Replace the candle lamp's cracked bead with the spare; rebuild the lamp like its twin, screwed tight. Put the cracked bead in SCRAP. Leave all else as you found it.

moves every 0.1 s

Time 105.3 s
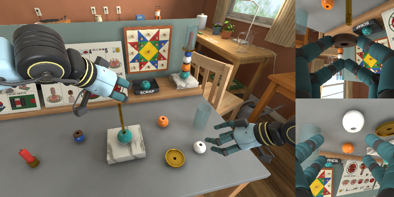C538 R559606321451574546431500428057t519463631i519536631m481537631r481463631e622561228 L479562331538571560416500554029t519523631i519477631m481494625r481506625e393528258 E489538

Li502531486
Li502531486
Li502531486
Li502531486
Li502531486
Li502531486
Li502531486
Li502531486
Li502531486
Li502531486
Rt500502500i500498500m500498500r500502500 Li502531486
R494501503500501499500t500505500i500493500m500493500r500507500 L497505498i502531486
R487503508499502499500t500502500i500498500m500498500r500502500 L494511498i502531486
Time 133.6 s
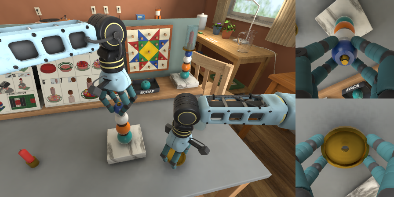C538 R523619313500600500433500426057t519464631i519537631m481537631r481465631e597554293 L476577328500600500408500540017t519516630i519483630m481483630r481516630e422525274 E489538

R493465500 L499513498t500493498i501513495m501514495r501486495
R491463501 L499506498500498500500t500500499i500499500m500501500r500499500
R489462502 L499500498t500502500i500498500m500498500r500502500
R487462503 L499494498t500504500i500496500m500496500r500504500
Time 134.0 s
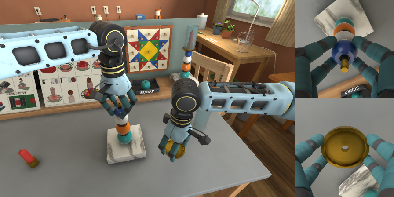C538 R521607314500600500433500426057t519464631i519537631m481537631r481465631e595550294 L476579328500600500408500538021t519518630i519481630m481481631r481519631e421526274 E489538

R485461504 L499483498t500509501i500492501m500492500r500508500
R484461504 L499468498500501500500t500510501i500490501m500491500r500509500e508488495
R483461504 L496460498t500506500i500494500m500494500
R483461504 L491460497501499500500t500502500i500497500r500503500
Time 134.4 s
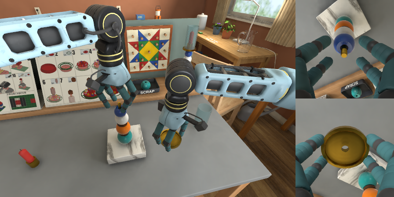C538 R516595315500600500433500426057t519464631i519537631m481537631r481465631e591545296 L475570328500600500408500539038t519527631i519473631m481473631r481527631e423523273 E489538

R483460504e481482506 L478468494500495500500t500495500i500505500m500504500r500496500
R482460504e481481505 L460480489500489500500t500496500i500504500
R482460504e480480504 L443492486500484500500t500495500i500504500
R482461504501501500500 L432503483500481500500t500496500i500504500m500504500r500496500
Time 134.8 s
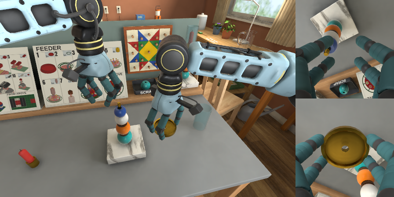C538 R511584317500600500433500426057t519464631i519537631m481537631r481465631e584539298 L466564326500600500405500530031t519523631i519476631m481476631r481524631e416520268 E489538

R481461505 L429512482500480500500t500498500
R480462505 L429520481500479500500t500492498i500513497m500513497r500487497
R477464506 L431527482499479501500t500497499i500505499m500505499r500495499
R474466507 L433533482499480501500t500490497i500514495m500514495r500486495
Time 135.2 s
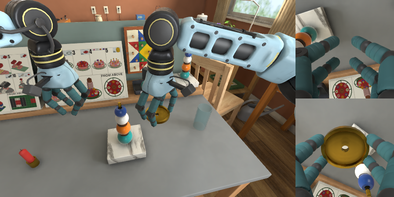C538 R505572319500600500432500427057t519464631i519537631m481537631r481465631e578534299 L444569321500600501400500508016t519517630i519485629m481484629r481515629e399522259 E489538

R471471508 L435536483499481501500t500503502i500495502m500495502r500505502
R468475509 L436538483500481500500t500504502m500494502r500506502
R465481510e461488502 L437539483500481500500t500506502e467522469
R463488511500501500500 L437540483500481500500
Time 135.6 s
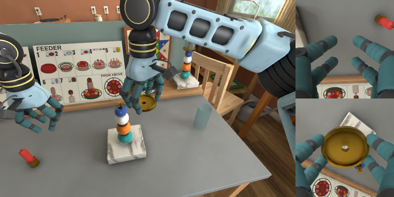C538 R494564323500600500432500427057t519464631i519537631m481537631r481465631e566530301 L421583316500600501401500485022t519519631i519481631m481481631r481519631e386529249 E489538

R462494511 L438539483499481501500
R462499512 L438539484499482501500i500499500
R465502511501501501500 L444535485499483501500
R469503509 L453530487500486501500
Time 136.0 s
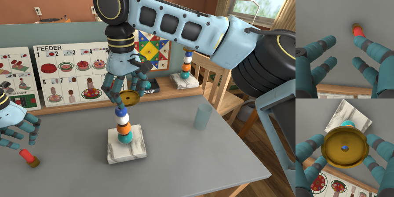C538 R484563326501600499431500427057t519464631i519537631m481537631r481465631e553529301 L403594312500600500405500468024t519520631i519480631m481480631r481520631e378537239 E489538

R476503507 L467521490500489501500e489520485
R484502505 L480513494e494513492
R491501503 L490506497
hold
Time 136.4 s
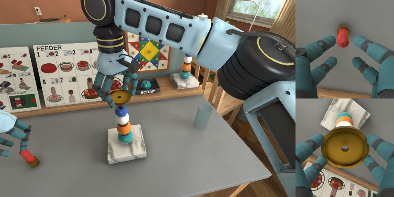C538 R477564329500600500431500428057t519464631i519537631m481537631r481465631e546529301 L394599310500600500409500459024t519520631i519480631m481480631r481520631e376542235 E489538

hold
hold
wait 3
R503499499 L503498499
hold
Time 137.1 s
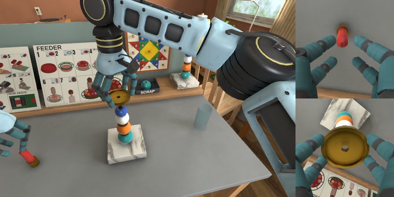C538 R477564329500600500431500427057t519464631i519537631m481537631r481465631e545529301 L394599310500600500409500459024t519520631i519480631m481480631r481520631e376542235 E489538

hold
hold
R502500499
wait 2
R501505499 L502507499
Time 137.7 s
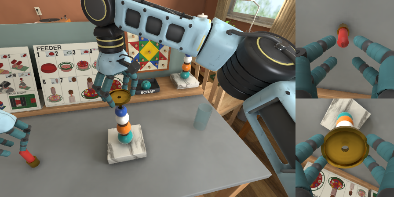C538 R477564329500600500431500427057t519464631i519537631m481537631r481465631e546529301 L394599310500600500409500459024t519520631i519480631m481480631r481520631e376542235 E489538

R501509500 L503517499
R501513500e502503502 L503529499
R501512500 L503538499
R501508500 L503543499e498515505
